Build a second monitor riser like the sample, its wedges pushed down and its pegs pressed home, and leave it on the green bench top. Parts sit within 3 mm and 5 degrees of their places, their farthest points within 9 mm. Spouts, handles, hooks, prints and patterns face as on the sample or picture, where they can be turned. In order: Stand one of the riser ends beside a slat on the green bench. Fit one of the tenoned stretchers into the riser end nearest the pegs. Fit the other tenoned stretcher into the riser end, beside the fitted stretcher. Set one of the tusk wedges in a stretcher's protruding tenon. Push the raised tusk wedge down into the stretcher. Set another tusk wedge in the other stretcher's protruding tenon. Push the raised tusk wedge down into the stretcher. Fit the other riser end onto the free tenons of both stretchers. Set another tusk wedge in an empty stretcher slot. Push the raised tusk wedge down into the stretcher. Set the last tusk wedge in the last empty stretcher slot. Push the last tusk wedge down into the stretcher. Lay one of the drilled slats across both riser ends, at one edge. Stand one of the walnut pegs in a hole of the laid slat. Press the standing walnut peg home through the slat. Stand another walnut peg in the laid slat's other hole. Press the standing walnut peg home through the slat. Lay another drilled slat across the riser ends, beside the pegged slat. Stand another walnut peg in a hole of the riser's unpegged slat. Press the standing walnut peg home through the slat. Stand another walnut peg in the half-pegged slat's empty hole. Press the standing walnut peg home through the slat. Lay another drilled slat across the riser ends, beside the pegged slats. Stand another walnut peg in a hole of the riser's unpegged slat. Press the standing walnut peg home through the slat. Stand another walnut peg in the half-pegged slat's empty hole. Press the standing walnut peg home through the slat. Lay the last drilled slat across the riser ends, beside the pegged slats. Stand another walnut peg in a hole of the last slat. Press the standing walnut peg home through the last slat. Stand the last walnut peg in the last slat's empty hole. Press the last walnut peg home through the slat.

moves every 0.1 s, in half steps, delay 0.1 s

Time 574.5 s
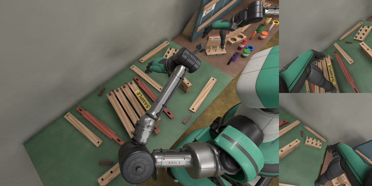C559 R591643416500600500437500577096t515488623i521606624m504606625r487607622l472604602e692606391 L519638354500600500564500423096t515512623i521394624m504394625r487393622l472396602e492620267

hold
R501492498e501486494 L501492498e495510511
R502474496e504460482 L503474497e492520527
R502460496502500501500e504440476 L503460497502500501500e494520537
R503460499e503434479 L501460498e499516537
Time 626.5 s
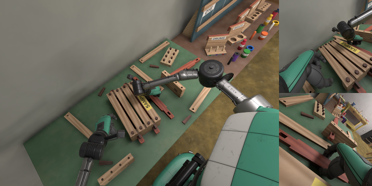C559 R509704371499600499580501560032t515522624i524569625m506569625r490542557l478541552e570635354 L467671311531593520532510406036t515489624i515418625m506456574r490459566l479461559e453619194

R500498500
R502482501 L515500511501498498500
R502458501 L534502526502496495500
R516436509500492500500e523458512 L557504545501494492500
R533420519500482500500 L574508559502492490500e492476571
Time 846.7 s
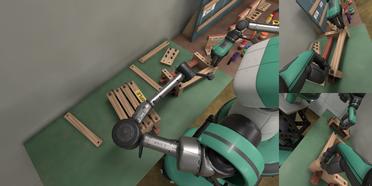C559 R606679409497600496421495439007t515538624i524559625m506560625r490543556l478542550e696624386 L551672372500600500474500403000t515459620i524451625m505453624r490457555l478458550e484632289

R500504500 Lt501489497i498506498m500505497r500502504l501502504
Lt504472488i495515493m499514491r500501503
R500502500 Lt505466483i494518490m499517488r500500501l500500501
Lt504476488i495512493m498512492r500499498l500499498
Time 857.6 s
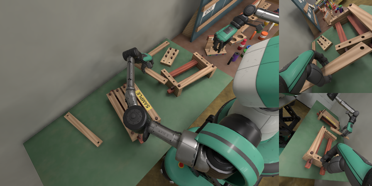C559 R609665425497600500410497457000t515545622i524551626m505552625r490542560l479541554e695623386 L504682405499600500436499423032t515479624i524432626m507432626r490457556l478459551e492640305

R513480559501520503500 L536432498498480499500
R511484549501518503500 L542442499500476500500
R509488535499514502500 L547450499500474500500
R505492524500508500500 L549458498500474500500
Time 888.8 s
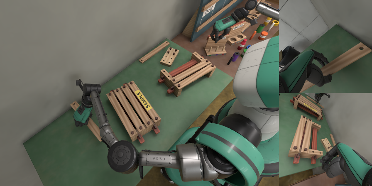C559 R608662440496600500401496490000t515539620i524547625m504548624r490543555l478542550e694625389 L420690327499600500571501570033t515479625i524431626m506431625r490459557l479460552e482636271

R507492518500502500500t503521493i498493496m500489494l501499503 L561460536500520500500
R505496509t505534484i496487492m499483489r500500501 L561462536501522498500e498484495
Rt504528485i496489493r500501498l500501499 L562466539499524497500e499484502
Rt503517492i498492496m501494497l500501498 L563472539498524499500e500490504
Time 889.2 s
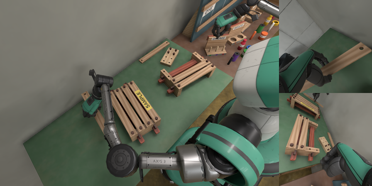C559 R610660445495600500400495493000t514542620i523545624m504544622r490542559l479541553e693626390 L435681336500600499583501556033t515479625i524431626m506431625r490457556l478458551e482634268

Rt501507497i500494498m499498499r499501498 L565478540501524498500e499492506
Rt499498500i499499500m498502501r499501498l500501498 L567486541501524498500
Rt498491502i499504502m499505503r500501498 L567490541500524500500
Rm500505503r500500499 L567492541500524500500
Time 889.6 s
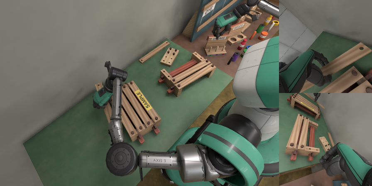C559 R610660445495600500400495493000t516543620i526547625m505545623r490543556l478542551e693626390 L449676344500600499592500540033t515479625i524431626m506431625r490457556l478458551e481632270

Rt499493502r500499502l501499502 L567496541501524498500
Rt500504499i499498499m500498499r500498504l501498503 L566498543501524498500
Rt503520492i497491495m500490493l501498503 L566498543500524500500e502496525
Rt505533484i495485492m499484489r500500501 L567498541500526500500e503494528
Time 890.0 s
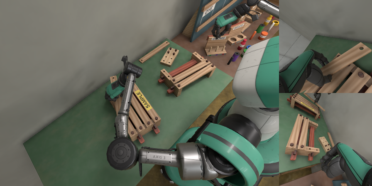C559 R610660445495600500400495493000t515536621i524548625m505549625r490542557l478541552e693626390 L464675353500600499597500523033t515479625i524431626m506431625r490457556l478458551e482633274

Rt504528486i496488493m500487491r500501498l500501499 L569498542500526500500e504496530
Rt503518492i498493496m500493496l500501498 L569500542501524498500e504500535
Rt501508496i500495497m499497498r500501497 L566500543501524498500e506500536
Rt500500499i501499500m498501501l500501498 L567500541500526500500e508502536
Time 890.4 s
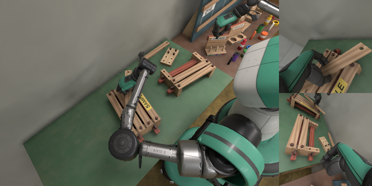C559 R610660445495600500400495493000t516544620i523548624m507545622r490543557l478541552e693626390 L479675363500600499600500504033t515479625i524431626m506431625r490457556l478458551e482632281

Rt498491502i500504502m498505503r500501498l500501498 L569498542500526500500e509500539
Rt499490503r500500499l500501500 L569500542501524498500e510500542
Rt499492502r500499502l501499502 L567498541501524498500e512500542
Rt500503499i498497499m500498499r500498504l501498503 L567498541500524500500e514498541
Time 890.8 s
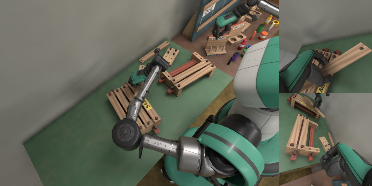C559 R610660445495600500400495493000t515538621i525550626m505549625r490543555l478542550e693626390 L494675372500600499599500485033t515479625i524431626m506431625r490457556l478458551e484632290

Rt503521492i496489495m499490494l501498503 L569498542500526500500e516498542
Rt505533484i494483491m499483489r500500501l500500501 L569498542500526500500e518498543
Rt505529484i495485491m500486490r500501499l500501499 L567500541501524498500e520500544
Rt503517491i496489494m501493495r500501497l500501498 L566498543501524498500e521500542
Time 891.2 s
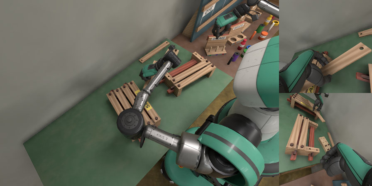C559 R610660445495600500400495493000t515545619i524547624m504544622r490542559l479540553e693626390 L509675381500600499594500466033t515479625i524431626m506431625r490457556l478458551e488632299

Rt501508495i499491496m499496497l500501498 L566498543502524501500e522500543
Rt500500499i501495498m499500500r499501498l500501498 L567498541502524501500e525498542
Rt499492502i502499501m500504503r499501498l500501498 L569498542501526498500e527498543
Rt498487503i500504501m501507504 L567498541501526498500e528498541
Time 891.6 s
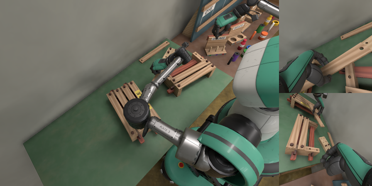C559 R610660445495600500400495493000t515546618i525548624m504543621r490543556l478542551e693626390 L523675390500600499587500450033t515479625i524431626m506431625r490457556l478458551e493632309

Ri500503501r500500501l501499501 L567500541500524500500e530500540
Rr500499503l501499503 L567498541502524501500e533498539
Rt501511497i498493498m500494497r500499504l501498504 L569498542503526499500e534498537
Rt504528489i495485494m499486492 L569498542501526498500t502484496e536498538
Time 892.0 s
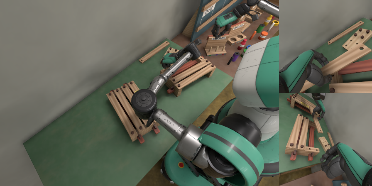C559 R610660445495600500400495493002t514534621i525552626m505550625r490543556l478541551e693626390 L538675399500600499575500434033t515479625i524431626m506431625r490457556l478458551e500631318

Rt505534483i494482491m499483489r501500500l501500500 L567498541500524500500e538498537
Rt504524487i495488493m498488491r500501497l500501498 L567500541500524500500e541500536
Rt502516492i497492496m497492495 L565500540503524499500e541500531
Rt500508496i499496498m498496497l500501498 L552508532503520499500
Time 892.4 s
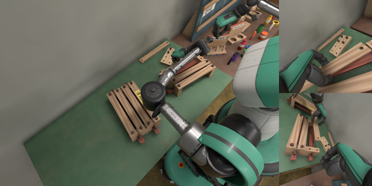C559 R610660445495600500400495493000t515544619i523547624m507546623r490542558l479541552e693626390 L553675408500600499562499421032t515479624i524431626m506431625r490457556l478458551e509631326

Rt499499499i500499500m497500500r500501498l500501498 L537518521500514500500
Rt498491502i500505502m497504502r500501498 L523522512500508500500
Rt499490503r500500499l500501500 L514516508503504499500
Rm500503502r500499502l501499502 L506508505503502499500
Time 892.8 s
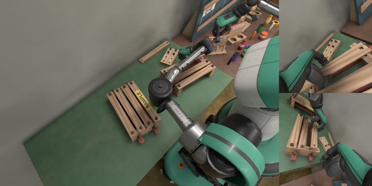C559 R610660445495600500400495493000t515542619i525549625m505548624r490544555l478542550e693625390 L562678414500600499552499415032t515479624i524431626m506431625r490457556l478458551e515632331

Rt501510497i498494498m500494497r500498504l501498504
Rt504527488i495486493m499486492
Rt505534482i494482490m499483488r500500501l500500501
Rt503524488i495488494m498488492r500501498l500501498 L498500499
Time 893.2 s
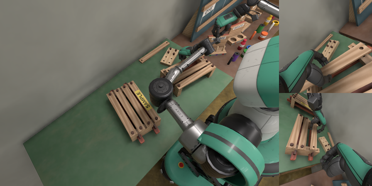C559 R610660445495600500400495493000t515542619i524547624m505546623r490542558l479541553e693625390 L563680414501600500551500414032t515479624i524431626m506431625r490457556l478458551e516633331

Rt501515493i497493497m497493495 L494508499501498498500
Rt500507496i500495498m497497498r500501498l500501498 L492518499501496498500
Rt499499500i502498500m497501501r499501498l500501498 L494526499
Rt498490503i500504502m498505503r499501498 L497528501t501488498i499507499m500505499
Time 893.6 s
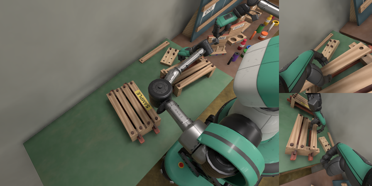C559 R610660445495600500400495493000t516544619i525548625m507546623r490543556l478542551e693625390 L562682414502600500553500415032t515479624i524431626m506431625r490457556l478458551e515634330

Rt499490503r500500499l501500500 L500522500t500496500i500502500m500502500
Rr500499502l501499502 L501512498t500501500i500499500m500499500
Rt501511495i498494497m500494496r500498504l501498504 L501504498t500501500
Rt504528487i496487493m499486490r500499503 L502502496t500501500i500498500m500498500
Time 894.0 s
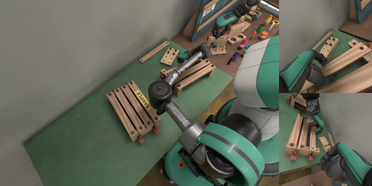C559 R610660445495600500400495493001t514535622i524550626m505551626r490543555l478542550e693625390 L562687414502600501553500415035t515480625i524430626m506430626r490457556l478458551e515637330

Rt505533483i495484491m498483488r500500501l500500501 Lt500502500i500498500m500497500
Rt504526487i496490494m498488493r500501498l500501498 Lt500504500i500496500m500496500
Rt503517492i497495497m498492496 Lt500503500i500496500r500501501l500500501
Rt502508496i500496498m497496498r500501498l500501498 Lt501500500i500496500r500502504l500501503
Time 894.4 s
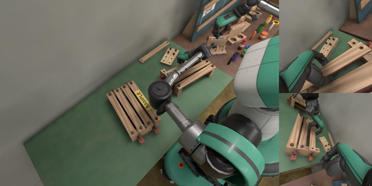C559 R610660445495600500400495493000t515543619i522546624m507547623r490542558l478541553e693625390 L562687414501600501553500415040t515482625i524428626m506427626r490457556l478458551e515637330

R496500500t501503498i501497499m497498499r500501498 L500496500i500498499r500501503l501503504
R474510504t500497500i501503501m498504501r500499501l500499501 L500480500t500498500r500501506l501502505
R449522510500498500500t500488503i502513503m500513503r500498504l501499503 L498462499t500499500l500501503e496478500
R427534516501496498500t500482504i503522504m500518503r500496507l501497506 L491452491503500499500r500500502l500500502e485472493
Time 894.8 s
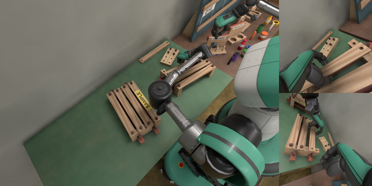C559 R609660446495600500400495493000t515543619i524548625m504547623r490543556l478542551e692626392 L562686414501600500553500415043t515483625i524424626m506425626r490458559l478461554e515636330

R411542517501494498500i502518502m501517502r500498508l501498507 L479450478503502499500r500500502l500500502
R402544518501494498500i500511500 L463458461500504500500i500501500r500500502
R402544518501496498500t500498501i498502499m501504500 L450470449500506500500l501500502
R401544519501496498500i498499499l500500501 L453478453500506500500r500500502l501500502
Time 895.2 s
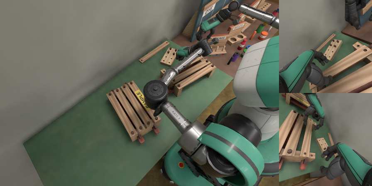C559 R590670450496600500401496488027t515526623i527569628m505567626r490540565l479539558e680630403 L558675410502600502552501414042t515482625i524424625m506425626r490459564l478461558e509632326

R401544519501494498500i498498499m501499500r500500501 L466484463500506500500
R403544520503496499500i499498499m501499500e415520539 L482492481r500501501l500500501
R403544520503496499500t500501501m500499499 L494498495r500501501
R403542520503496499500m500499499
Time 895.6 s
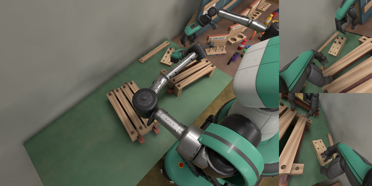C559 R568680454498600499401498485026t515526623i524567626m506567626r490540566l478539559e662636414 L550672402502600503548501412042t515482625i524425625m506425626r490459566l479461560e500631318

R406544519501494498500t500501501i500499499
R418536516t500501500
R438528512503498499500
R468514508 L501498498
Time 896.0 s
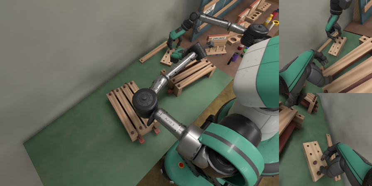C559 R548688458500600499402500481024t515527624i524566625m506566626r490540566l478539559e640641418 L550672402502600502548501412042t515482625i524425625m506425626r490460566l479461560e500631318

R490504502
hold
hold
hold
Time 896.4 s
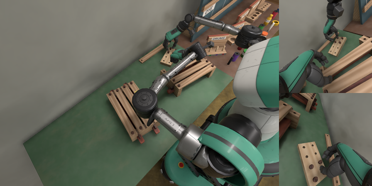C559 R544690459500600500402500481024t515527624i524566625m506566626r490540566l478539559e635642418 L550672402502600502548501412042t515482625i524425625m506425626r490460566l479461560e500631318

hold
R501498503
hold
hold
hold
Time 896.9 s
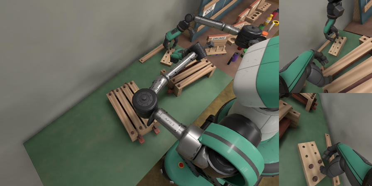C559 R544690459500600501402500481024t515527624i524566625m506566626r490540566l478539559e635642418 L550672402502600502548501412042t515482625i524425625m506425626r490460566l479461560e500631318

R495512498500498500500
R489526495
R489532495
R493530497t500502500i500498500m500497500
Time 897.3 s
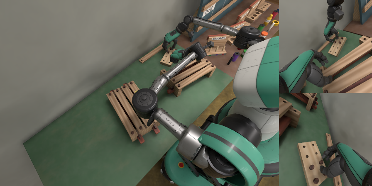C559 R543694459500600500402500480024t515527624i524566625m506566626r490540566l478539559e634643418 L550672402502600502548501412042t515482625i524425625m506425626r490460566l479461560e500631318

R498522499t500504500i500495500m500495500
R500512500t500504500m500495500
R500504500t500504500i500495500m500494500
Rt500504500i500495500m500494500
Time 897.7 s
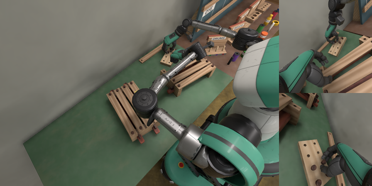C559 R542698459500600500402500480016t515531624i524561625m506562626r490540566l478539559e633645418 L550672402502600502548501412042t515482625i524425625m506425626r490460566l479461560e500631318

Rt500504500i500495500m500494500
Rt500504500i499495500m500494500
Rt500501500i499499500m500499499
Rt500505498i499498499m500497498r500501499
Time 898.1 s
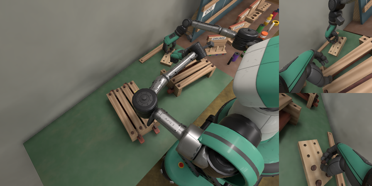C559 R542698459500600501402500480009t515533625i524557626m506556626r490540566l478539559e633645418 L550672402502600502548501412042t515482625i524425625m506425626r490460566l479461560e500631318

Rt501510497i499496498m500496497r500500497l501501498
R500494500t501512496i499495498m500495497e499490502
R500472500r500500497l501501497
R503448497500498500500i499494498m500494498r500500497
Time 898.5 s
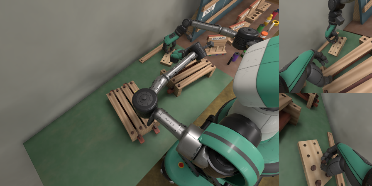C559 R542697459500600501402500480007t516535624i524557625m506556625r490540564l479540557e633644418 L550672402502600502548501412042t515482625i524425625m506425626r490460566l479461560e500631318

R527440484500492500500t500509497i499495498m500495498r500500497l500500498
R552440471500486500500t500507498m500496498r500500497l500500498
R573448458500480500500r500500497l500500498
R585454452500476500500t500509498m499495498l500501498
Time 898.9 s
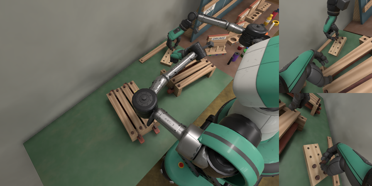C559 R550685454500600501404500473007t516534624i524557625m507556625r490540560l479540555e640640418 L550672402502600502548501412042t515482625i524425625m506425626r490460566l479461560e500631318

R591458449498474499500t500511497r500501497l500501498
R593458449498474499500l500501498e584476478
R593458449498474499500l500501498
R591458449496474498500r500501499
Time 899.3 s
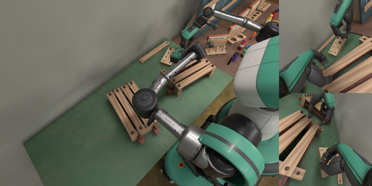C559 R567677445499600502409500458007t515535624i524557625m506556625r490541557l478541552e659636415 L550672402502600502548501412042t515482625i524425625m506425626r490460566l479461560e500631318

R589462448496474498500
R585472452498476499500
R559504467498484499500r499502499
R527534484498492499500
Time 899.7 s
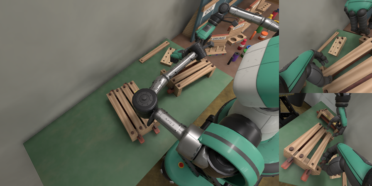C559 R587669433499600502419500441007t515535624i524557625m506556625r490542556l478542551e674632407 L550672402502600502548501412042t515482625i524425625m506425626r490460566l479461560e500631318

R509532495
hold
hold
hold
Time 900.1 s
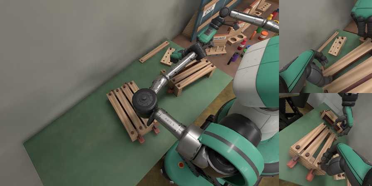C559 R589674432499600501421500439007t515535624i524557625m506556625r490543556l478542551e677632405 L550672402502600502548501412042t515482625i524425625m506425626r490460566l479461560e500631318

hold
hold
R499508497499500497500
R500514496497500497500
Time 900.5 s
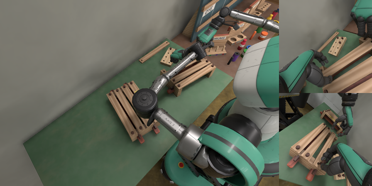C559 R589674432499600501421500439007t515535624i524557625m506556625r490543556l478542551e677632406 L550672402502600502548501412042t515482625i524425625m506425626r490460566l479461560e500631318

R500516496
R501512498
R501510498
R501510498
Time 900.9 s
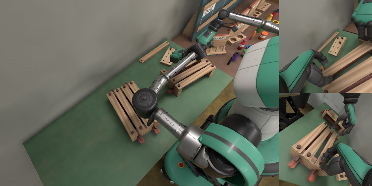C559 R589678431501600499421500439007t515535624i524557625m506556625r490543556l478542551e677632406 L550672402502600502548501412042t515482625i524425625m506425626r490460566l479461560e500631318

R502506495
R506500492
R509498489
R509500489
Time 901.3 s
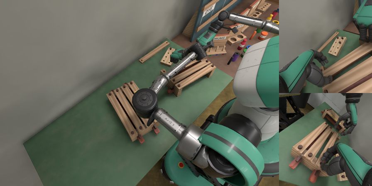C559 R590679430501600499421500439007t515535624i524557625m506556625r490543556l478542551e677632405 L550672402502600502548501412042t515482625i524425625m506425626r490460566l479461560e500631318

R505502494
R501504498
hold
hold
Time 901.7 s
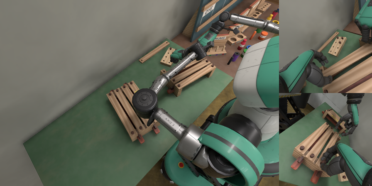C559 R591679429501600499421500439007t515535624i524557625m506556625r490543556l478542551e679632404 L550672402502600502548501412042t515482625i524425625m506425626r490460566l479461560e500631318

R500500500
hold
Rt500508498i499496499m500496498
Rt500503499i500499499m500498499
Rt500499500i500501500m500501500
R500498500t500499500i500501500m500501500
Rt500498500i500502500m500502500
Rt500498500i500502500m500503500
